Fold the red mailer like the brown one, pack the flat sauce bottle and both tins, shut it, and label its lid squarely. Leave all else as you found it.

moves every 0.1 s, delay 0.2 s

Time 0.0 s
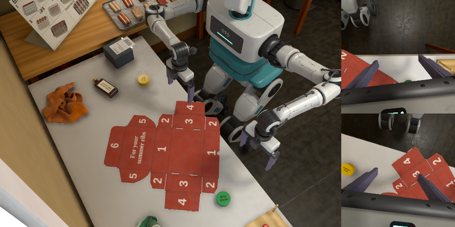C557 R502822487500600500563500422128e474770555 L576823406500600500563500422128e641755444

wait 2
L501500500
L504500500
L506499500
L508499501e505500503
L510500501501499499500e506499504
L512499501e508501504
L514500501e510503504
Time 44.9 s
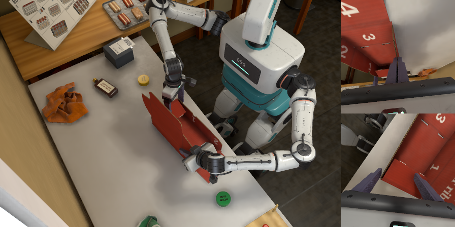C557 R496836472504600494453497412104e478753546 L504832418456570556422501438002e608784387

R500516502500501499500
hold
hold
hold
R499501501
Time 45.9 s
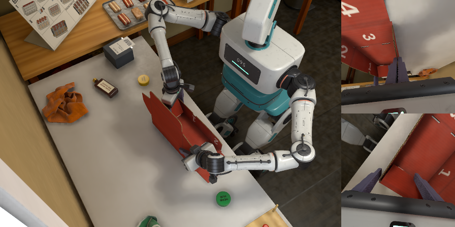C557 R497843475506600499467501406104e477756547 L504832419457570557421501439002e607784388

R495503507501482501500
R493503505502481502500
R492502504502481502500
R491502502501481501500e500501500
R490502502501482501500
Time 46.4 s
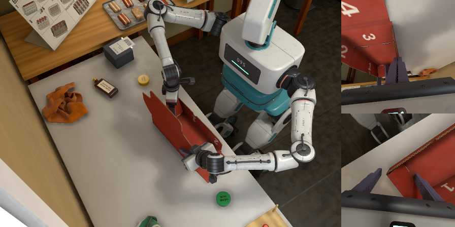C557 R495844479503600502498502400104e476759548 L504832419457570557421501439002e607784388

R490502500501482501500
R489502499501482502500
R488502498501482502500
R488502497501481502500
R488502496501481501460
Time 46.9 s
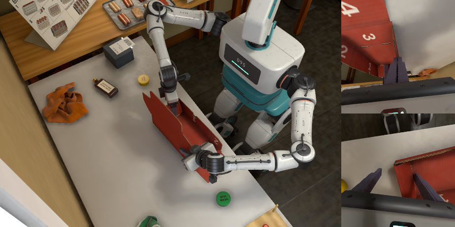C557 R490845479500600504534504406104e475760548 L504832419457570557421501439002e607784388

R489502496501482501460
R491502496500486502460
R497501497e501497497
R501500496500499501460
R503499495500501500460
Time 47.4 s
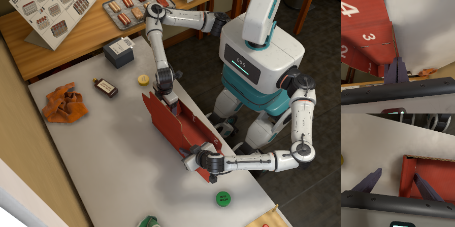C557 R485846477497600504561506421074e475762547 L503832419456569557421501438002e608784387

R505501494500501500460
R507501491500501500460
R506501492500500500468
R501501499501500500467
hold
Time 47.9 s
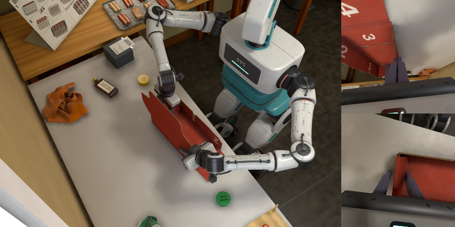C557 R487846473497600504561505421028e476761543 L503832419456569557421501438002e608784387

R501504499503501502500
R501503498501501500500
R500504498499501499500
hold
R500503498500500500500
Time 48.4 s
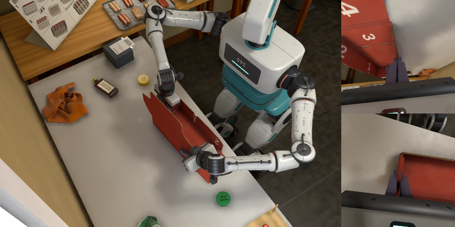C557 R487846474500600500561500421008e475763546 L504832418456570557421501438002e608784387

hold
hold
R498503501
R495504504500501499510
R495504505500501499505
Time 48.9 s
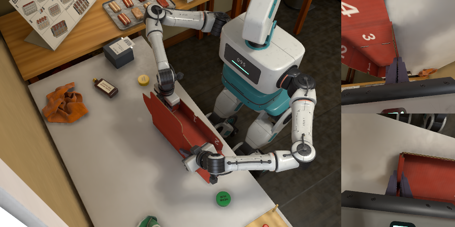C557 R487846474499600500561500421008e475763547 L504832418456570557421501438002e608784387

hold
hold
hold
hold
R498503502
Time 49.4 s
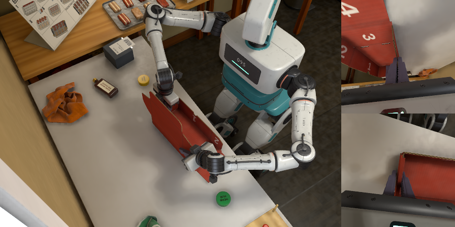C557 R486846475500600499561499421014e474763548 L504832419456570557421501438002e607784388

R498505502
R498507502
R499507500
R501506498
R503503496
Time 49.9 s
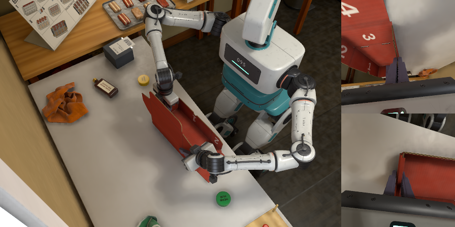C557 R486848475501600499561499421013e474764548 L504832419456570557421501438002e607784388

R505501495500500500517
R504501495500500500500
hold
hold
hold
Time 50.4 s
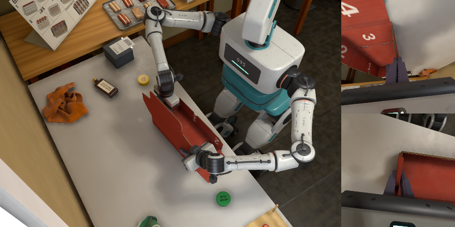C557 R487848474500600500561500421020e474764545 L504832419457570557421501439002e607784388

hold
R500499500500501500500
R500491500501504501500
R500480500501509501500
R500468500502513502500e507480500
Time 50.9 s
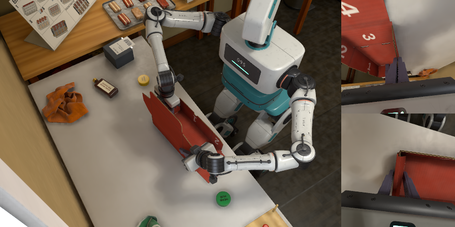C557 R488847473500600500559501419030e475763545 L504832419457570557421501439002e607784387

R500462502502515502500e510476499
R498463505502516502500
R495469508502515502500
R494487509502510502500
R495505508501505501500
